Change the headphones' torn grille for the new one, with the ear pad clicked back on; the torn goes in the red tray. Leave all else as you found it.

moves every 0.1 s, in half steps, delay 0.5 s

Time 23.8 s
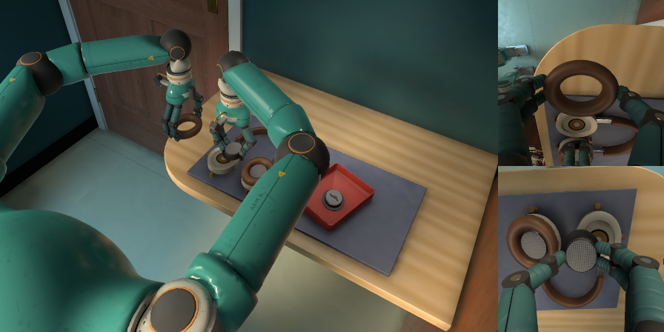C547 R492683440499600500416499553037t500472645i512526646m488527647e526626371 L462684460500600500554500584087t500554645i512450647m488450647e391630437

hold
R500506498500504500500
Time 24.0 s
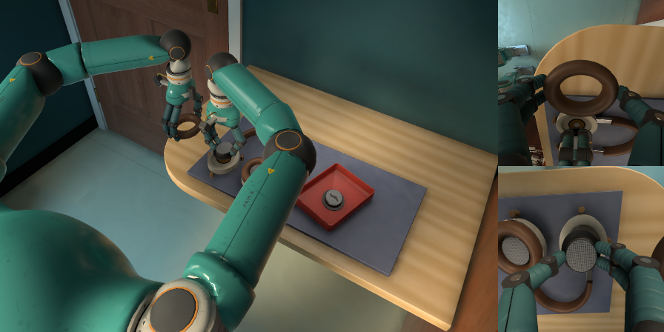C547 R487686442499600500416499554037t500472645i512526646m488527647e521628374 L462684460500600500554500584087t500554645i512450647m488450647e391630437

R500510498500508500500
R500510498
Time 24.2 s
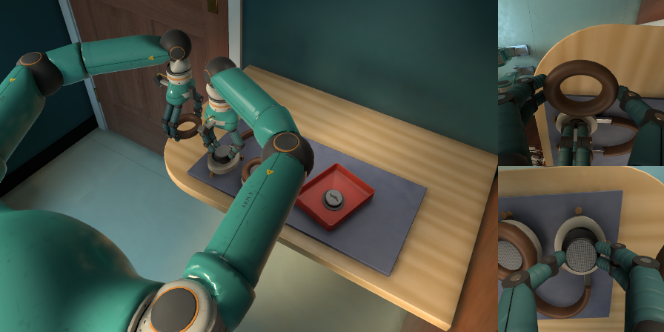C547 R487689442499600500416499554037t500472645i512526646m488527647e520629374 L462684460500600500554500584087t500554645i512450647m488450647e391630437

R500508498
R500508500
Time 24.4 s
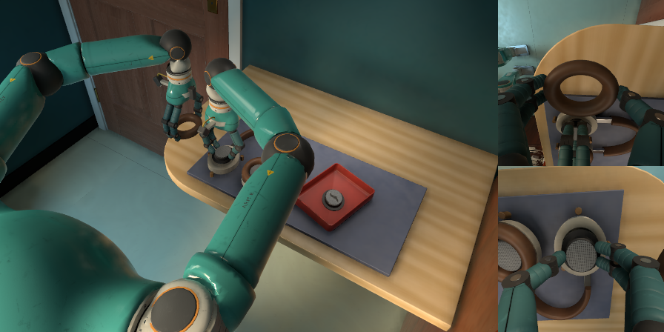C547 R487689442499600500416499554037t500472645i512526646m488527647e520630374 L462684460500600500554500584087t500554645i512450647m488450647e391630437

R500506500
hold
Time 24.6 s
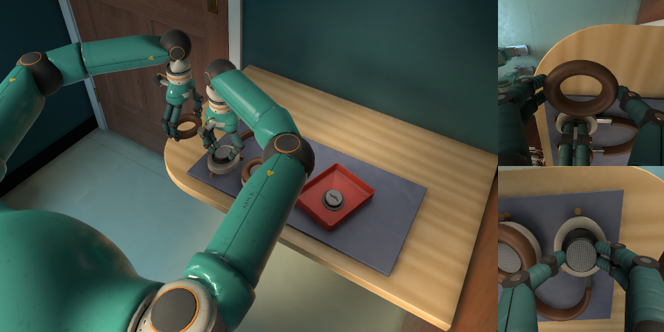C547 R487690442499600500417499556037t500472645i512526646m488527647e520630374 L462684460500600499554500584087t500554645i512450647m488450647e391630437

hold
R500504500t500504499i500497500m500497499
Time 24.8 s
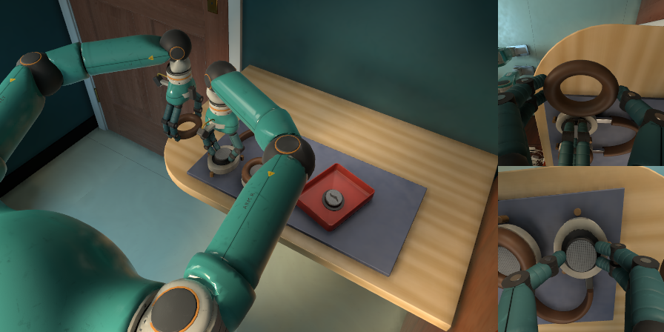C547 R487691442499600501418499557037t500472645i512526646m488527647e521630374 L462684460500600499554500584087t500554645i512450647m488450647e391630437

Rt500499500i500499500m500499500
R498498500t500498500i500502500m500502500
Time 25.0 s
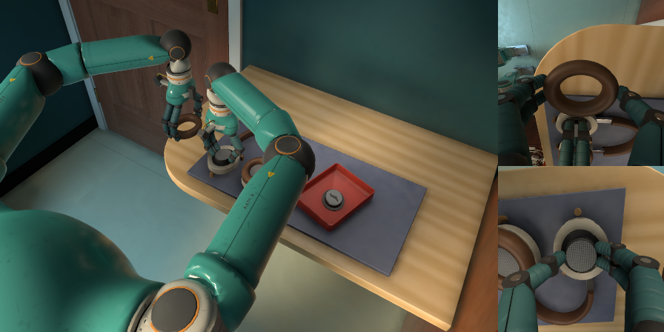C547 R487692442499600501418499557037t500472645i512526646m488527647e521631374 L462684460500600499554500584087t500554645i512450647m488450647e391630437

R500488500t500497500i500503500m500503500
R500464498t500497500i500504500m500504500
R504446496t500493500i500508500m500508500
R517446485t500486500i500515500m500515500e517464485
R534456472m500513500
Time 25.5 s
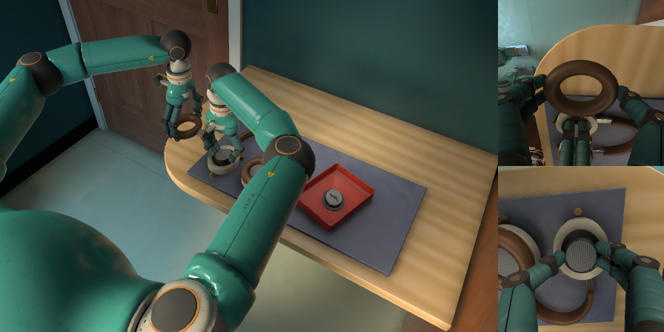C547 R487692442499600501418498557038t500471645i512526646m488527647e521631374 L462684460500600500554500584087t500554645i512450647m488450647e391630437

R551466455
R566474442i500504500 L502502498t500462495i500529497
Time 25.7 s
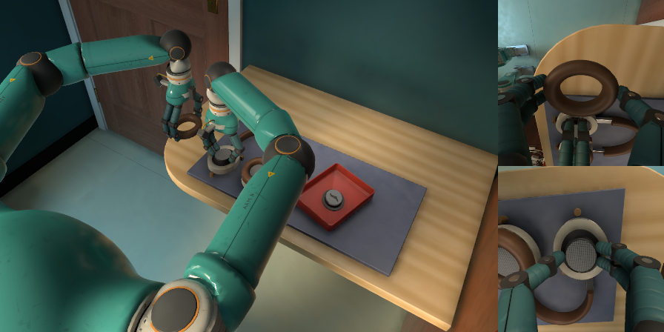C547 R487691442499600500418499557041t500470645i512527646m488529647e521631374 L462684460500600499554500584087t500554645i512450647m488450647e391630437

R574472437 L517498489
R574472435 L536496474
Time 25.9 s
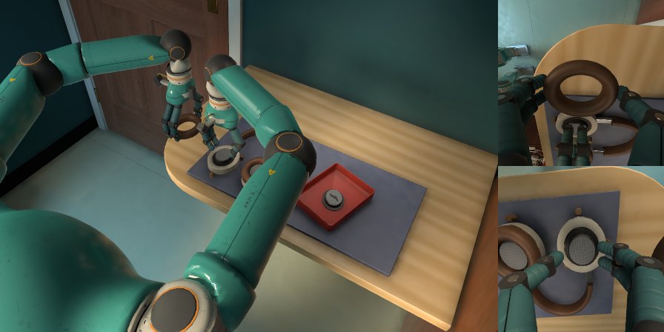C547 R487685441499600501418498557046t500467645i512530646m488531647e521628374 L462684460500600499554500584087t500554645i512450647m488450647e391630437

R572474437i500501500e559482430 L557494460
R570476438e551480431 L573494451
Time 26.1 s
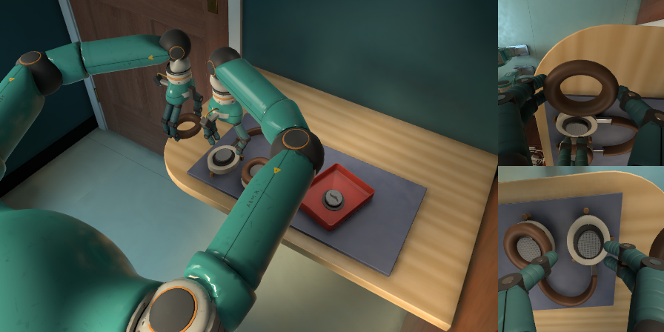C547 R491680439499600501418499557065t500458646i512540646m488541647e525624371 L462684460500600500554500584087t500554645i512450647m488450647e391630437

R557478450 L580498447
R540484465 L577500449502500500500
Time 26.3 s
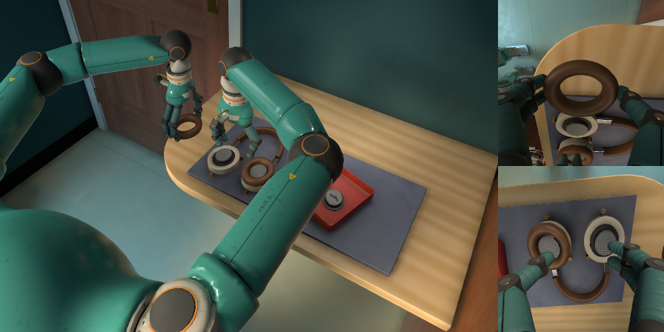C547 R498677433499600501418498557071t500455645i512543646m488544647e533622365 L462684460500600499554500584087t500554645i512450647m488450647e391630437

R521494481 L559510460
L540512473
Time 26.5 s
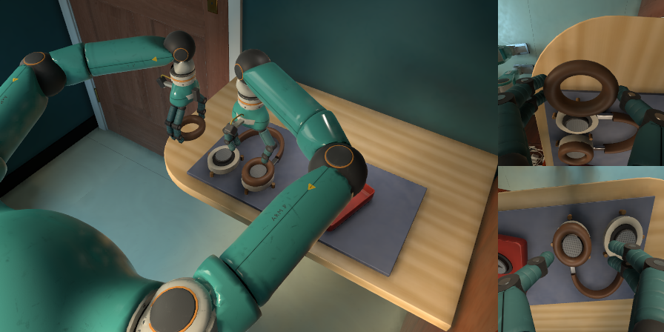C547 R506674426499600501418498557071t500455645i512543646m488544647e540621358 L465684457500600499555500584087t500554645i512450647m488450647e394630436

L519510485
L506504496
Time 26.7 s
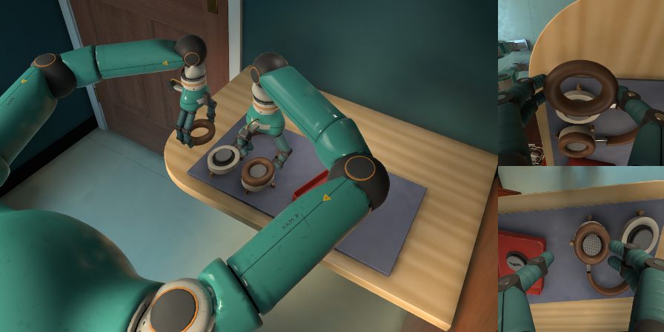C547 R514671419499600501418498557072t500455645i512543646m488544647e546619350 L473684452500600499554500584087t500554646i512450647m488450647e401630435

hold
hold
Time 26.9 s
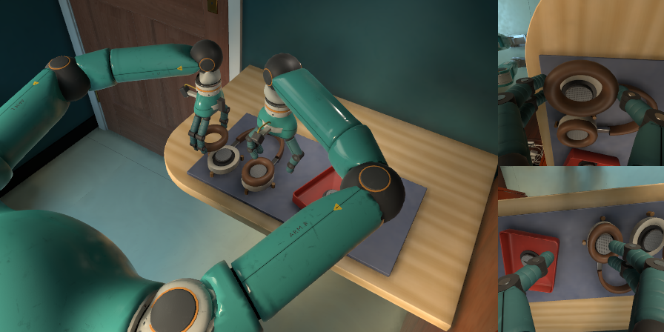C547 R519669415499600501418498557072t500455645i512544646m488544647e549618345 L482684446500600500554500584087t500554646i512450647m488450647e409630432

L498512500
L498522498
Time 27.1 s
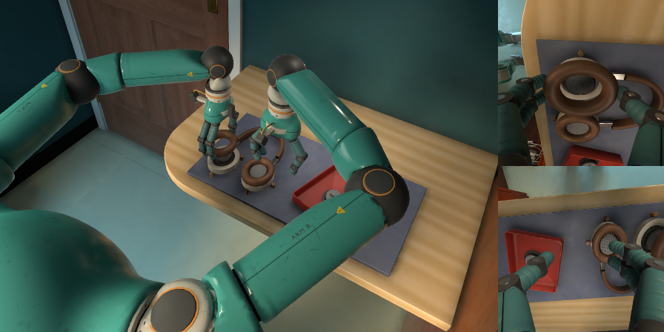C547 R520669414499600501418498557072t500455645i512544646m488544647e550618345 L487685443500600500554500584087t500554646i512450647m488450647e413630430

L498526498
L500524500
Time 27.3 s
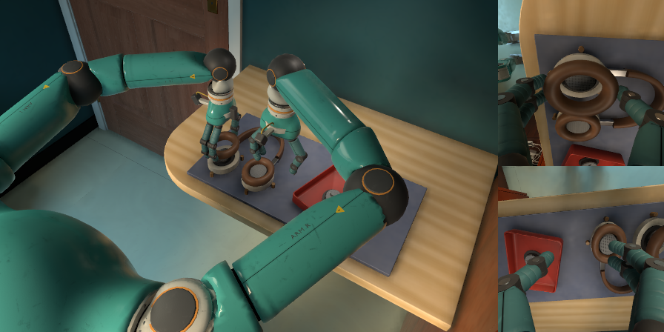C547 R519669414499600501418499557072t500455645i512544646m488544647e549618345 L487685443500600500554500584087t500554646i512450647m488450647e414630430

L500522500
L500520500
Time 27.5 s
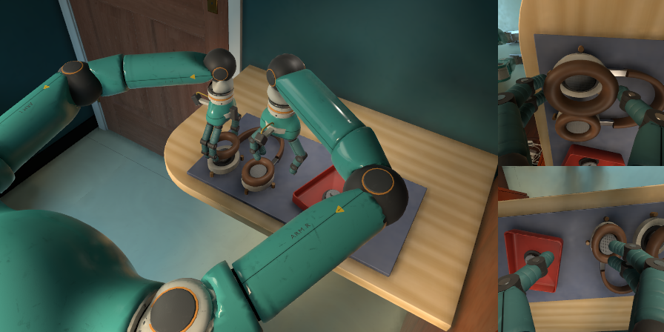C547 R519669414499600501418499557072t500455645i512544646m488544647e549618345 L488686443500600500554500584087t500554645i512450647m488450647e414631430

L500518500
L500516500
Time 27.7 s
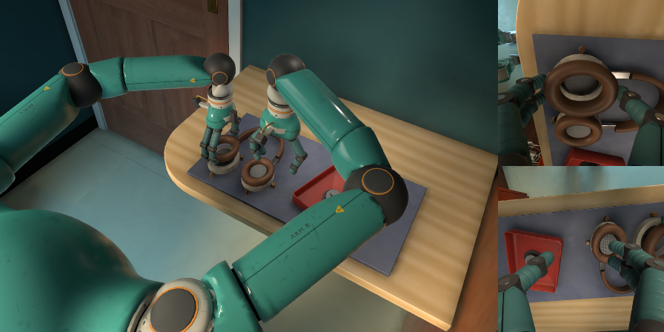C547 R519669414499600501418499557072t500455645i512544646m488544647e549618345 L487689442500600500554500584087t500554646i512450647m488450647e414632430

L500516500
L500522500
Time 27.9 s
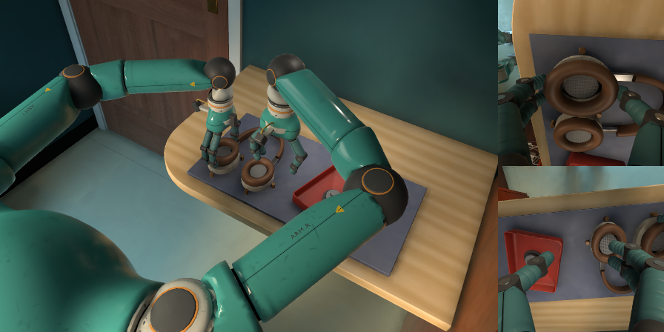C547 R519669414499600501418499557072t500455645i512544646m488544647e549618345 L487691442500600500554500584087t500554645i512450647m488450647e414633430

L500528500
L500532500
